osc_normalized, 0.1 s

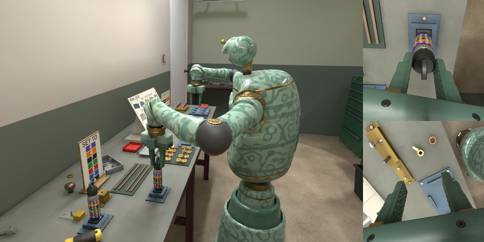R 394 -398 199, 0 0 -100, -97 26 0, 50. L 406 353 139, 0 -1 -100, -98 19 0, 30. Base. Camera 134 1109 558, 22 -93 -30, -97 -23 0

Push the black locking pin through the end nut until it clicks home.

[0.000, 0.000, 0.000, 0.000, 0.000, 0.000, 0.09, -0.001, 0.000, -0.016, 0.000, 0.000, 0.000, 1.00, 0.000, 0.000, 0.000]
